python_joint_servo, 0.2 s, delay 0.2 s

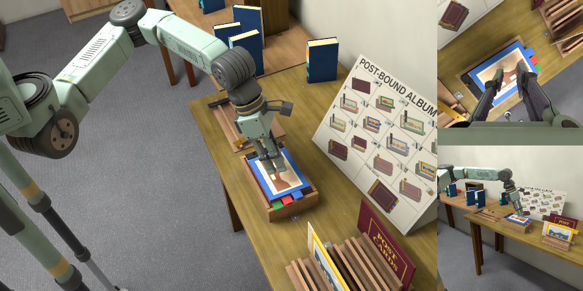R joints -35 98 85 119 86 69 -39, 638 -264 107, 11 -36 -93, -73 -67 17, 26. Torso joints 591. Camera 281 -781 817, 28 65 -71, 84 -53 -15
arm.servo_j([-0.617, 1.704, 1.489, 2.075, 1.496, 1.203, -0.681])
arm.gripper.move(0.026)
torso.move(0.591)

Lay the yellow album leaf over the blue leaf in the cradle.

arm.servo_j([-0.579, 1.509, 1.459, 2.024, 1.438, 1.083, -0.128])
